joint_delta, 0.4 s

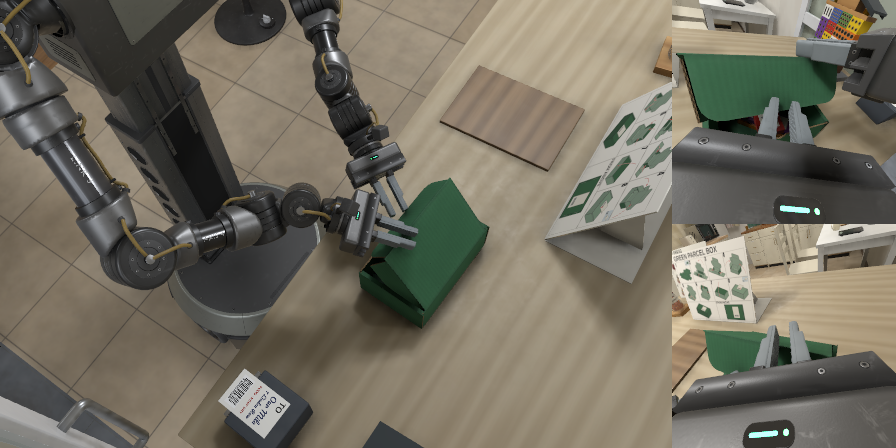R joints 42 19 -93 85 37 -36 50, 614 -14 203, 87 38 -30, 40 -92 0, 16. L joints 7 15 -45 92 11 -18 17, 545 48 156, 84 -45 -31, -47 -88 0, 16. Torso joints 945. Base. Camera 894 -479 1265, -34 34 -88, 80 59 -8

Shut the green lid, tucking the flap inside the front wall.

R458488478472551527477499 L501491480417515577510500 B500500500
